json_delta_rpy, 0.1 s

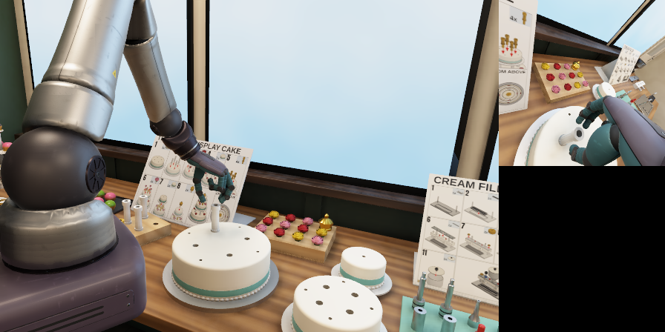R 465 277 991, 0 0 -100, 90 -43 0, 34, tips 15 23 124, 24 72 125, 6 72 125, -10 40 64, -22 40 58. Base. Camera -14 -501 1343, 59 76 -28, 80 -60 4

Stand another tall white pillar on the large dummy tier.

{"arm": {"position": {"x": -11.2, "y": 19.4, "z": -1.1}, "rotation": {"roll": 0.0, "pitch": 0.0, "yaw": -1.5}, "grip": 0.37}}
